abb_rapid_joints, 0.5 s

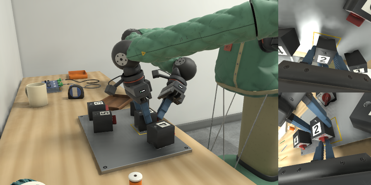R joints 90 7 -100 103 37 -68 122, 743 299 842, 67 35 -65, 0 -88 -47, 8. L joints 107 45 -117 93 111 -86 41, 798 300 850, -26 0 -97, -1 -100 0, 50. Torso joints 531. Camera 1074 946 1130, -36 -89 -27, -93 38 -2
T_ROB_R: MoveAbsJ [89.6,6.8,-99.9,103.0,36.8,-67.9,122.5], vmax, fine, tool0;
T_ROB_R: g_MoveTo 7.7;
T_ROB_L: MoveAbsJ [107.1,44.9,-117.1,92.6,111.3,-85.8,41.1], vmax, fine, tool0;
T_ROB_L: g_MoveTo 50.0;
Set_torso [530.9];

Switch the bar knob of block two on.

T_ROB_R: MoveAbsJ [83.8,10.5,-96.7,105.3,26.0,-61.1,131.7], vmax, fine, tool0;
T_ROB_R: g_MoveTo 19.7;
T_ROB_L: MoveAbsJ [107.1,45.0,-117.1,92.8,111.3,-85.7,41.0], vmax, fine, tool0;
T_ROB_L: g_MoveTo 74.0;
